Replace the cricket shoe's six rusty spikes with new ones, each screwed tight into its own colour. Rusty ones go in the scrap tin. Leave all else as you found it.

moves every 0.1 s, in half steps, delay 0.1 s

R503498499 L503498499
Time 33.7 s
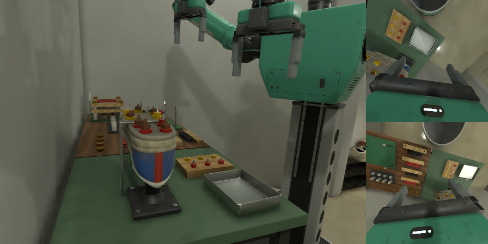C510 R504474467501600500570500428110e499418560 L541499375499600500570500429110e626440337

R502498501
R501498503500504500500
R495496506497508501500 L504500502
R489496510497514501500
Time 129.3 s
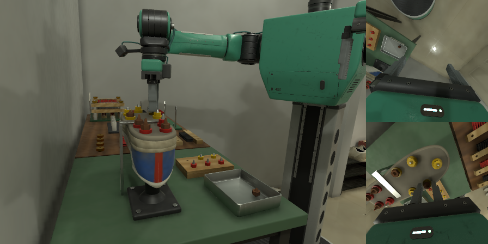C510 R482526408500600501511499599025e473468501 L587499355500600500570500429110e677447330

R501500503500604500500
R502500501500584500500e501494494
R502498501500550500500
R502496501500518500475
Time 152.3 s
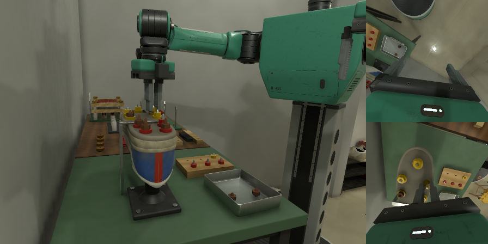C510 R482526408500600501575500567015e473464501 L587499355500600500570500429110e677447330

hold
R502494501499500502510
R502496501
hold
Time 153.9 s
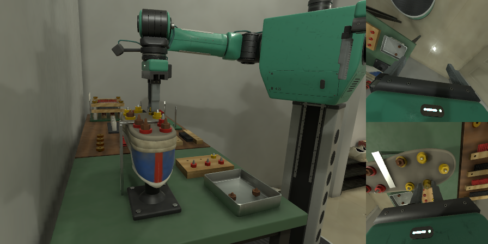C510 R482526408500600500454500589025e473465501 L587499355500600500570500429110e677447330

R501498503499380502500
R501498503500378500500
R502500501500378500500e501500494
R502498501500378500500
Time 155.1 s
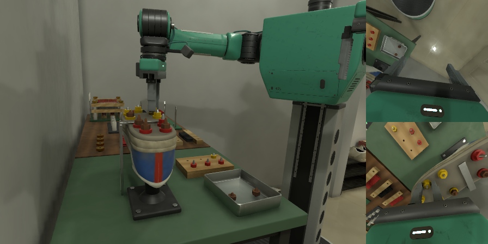C510 R482526408500600500502500400025e473466502 L587499355500600500570500429110e677447330

R501498503502378501500
R499496502502382501500e501500494
R502498501502396501500
R502498501500416500500
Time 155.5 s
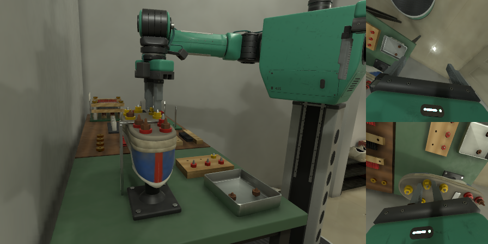C510 R482526408500600500578500437025e473467502 L587499355500600500570500429110e677447330

R502498501500450500500
R501498503500482500475
hold
hold
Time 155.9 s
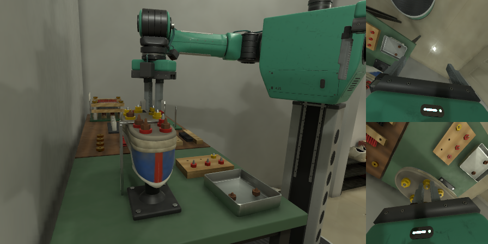C510 R482526408500600500593500464016e473468502 L587499355500600500570500429110e677446330

hold
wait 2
R501498503500550500500
R501498503500600500500e501494498
R502500501498618499500
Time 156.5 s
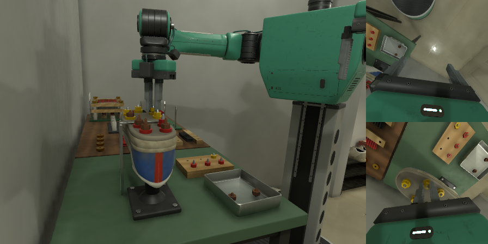C510 R482526408500600500587500451015e473468502 L587499355500600500570500429110e677446330

R502500501498620499500
R502500501498622499500
R501500503498622499500
R501500503498620499500e500498500
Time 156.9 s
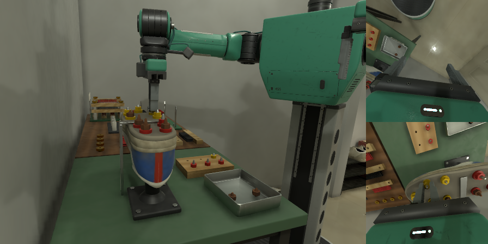C510 R482526408500600500518500402015e473467501 L587499355500600500570500429110e677447330

R501500503498620499500
R502500501498622499500
R502500501498622499500
R502500501498622499500e501494498
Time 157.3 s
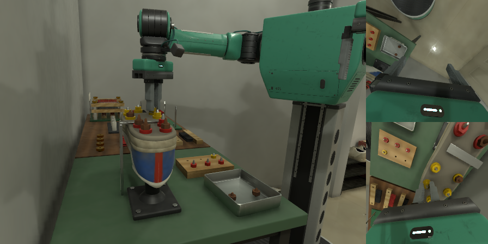C510 R482526408500600501434500425015e473466501 L587499355500600500570500429110e677447330

R502500501498620499500
R501500503498620499500
R501500503498622499500
R501500503498622499500
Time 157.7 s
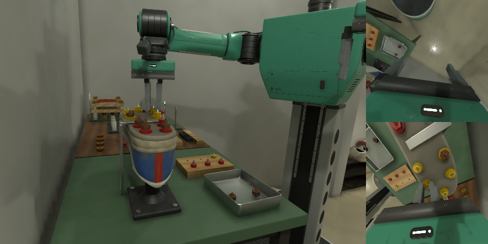C510 R482526408500600500400500504015e473466502 L587499355500600500570500429110e677447330

R502500501500620500500
R502500501500620500500e501496494
R502500501498620499500
R502500501498622499500
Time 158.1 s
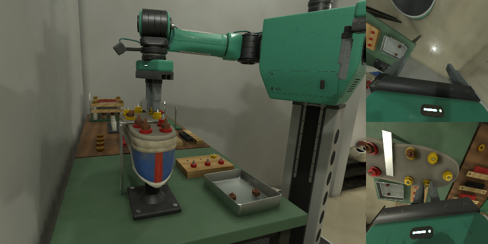C510 R482526408500600500441500581015e473465501 L587499355500600500570500429110e677447330

R501500503498622499500
R501500503498620499500e501494498
R502500501498618499500
R502500501498606499500
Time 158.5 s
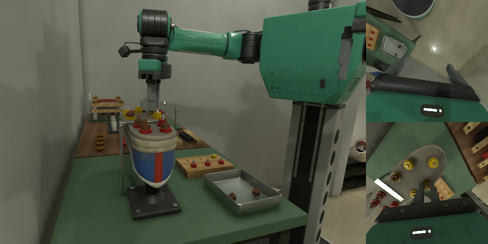C510 R482526408500600500526500596015e473464502 L587499355500600500570500429110e677447330

R502500501498584499510
R502498501500548500500
R501498503500518500500
hold
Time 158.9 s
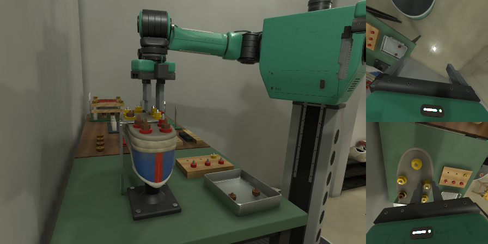C510 R482527408500600501577500564025e473464501 L587499355500600500570500429110e677447330

R501498503
hold
hold
R502498501500450500500
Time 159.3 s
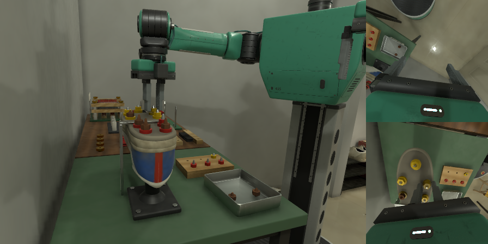C510 R482526408500600500578500563025e473464501 L587499355500600500570500429110e677447330

R501498503500400500500
R501498503499380502500e500502500
R501498503499378502500
R502498501500380500500
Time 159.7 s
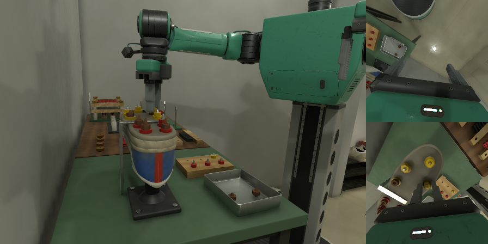C510 R482526408500600500519500598025e473465502 L587499355500600500570500429110e677447330

R502498501502380501500
R501498503501380503500e501500494
R501498503499378502500
R501498503500378500500
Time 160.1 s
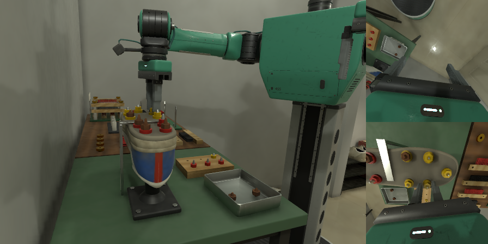C510 R482526408499600500436499577025e473465501 L587499355500600500570500429110e677447330

R501498503500380500500
R502498501500380500500
R502500501500380500500e501500494
R501500503499380502500
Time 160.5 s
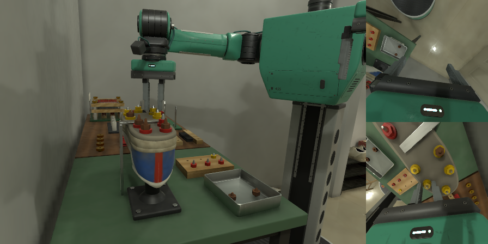C510 R482526408500600500400500498025e473466502 L587499355500600500570500429110e677447330

R501498503499378502500
R501498503502378501500
R502498501502380501500
R502498501500378500500e501500494
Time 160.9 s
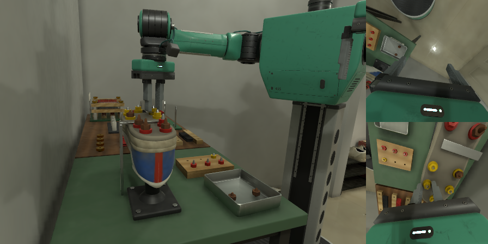C510 R482526408500600500440500420025e473467502 L587499355500600500570500429110e677447330

R501498503500378500500
R501498503499380502500
R501500503501380503500
R501498503502380501500
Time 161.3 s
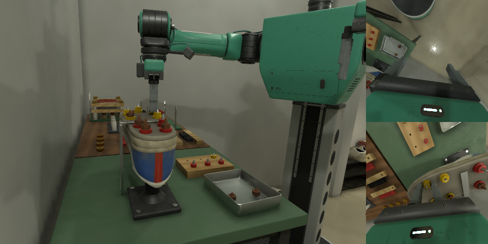C510 R482527408500600500525500403025e473467502 L587499355500600500570500429110e677447330

R502498501502382501500e501502494
R502498501500394500500
R501498503500414500500
R501498503500452500500
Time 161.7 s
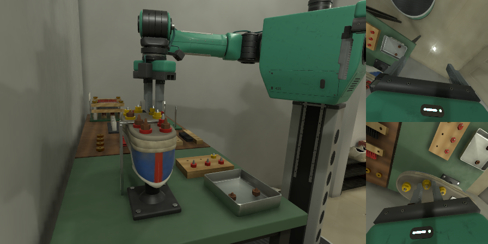C510 R482527408500600500588500452025e473468502 L587499355500600500570500429110e677447330

R501498503500484500475
hold
hold
R502498501
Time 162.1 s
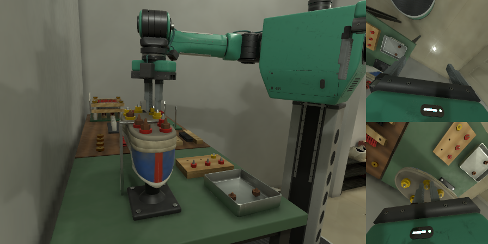C510 R482526408500600500593500464015e473468502 L587499355500600500570500429110e677447330

hold
hold
R502498501500550500500
R502498501500598500500e501494498
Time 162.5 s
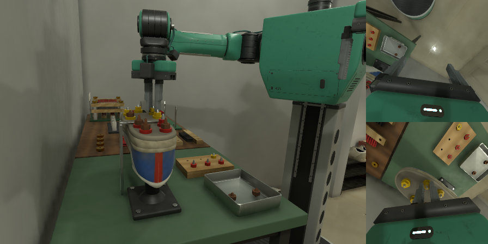C510 R482526408500600500592500461015e473468502 L587499355500600500570500429110e677447330

R502498501498618499500
R502498501498620499500
R502498501498622499500
R501498503498622499500
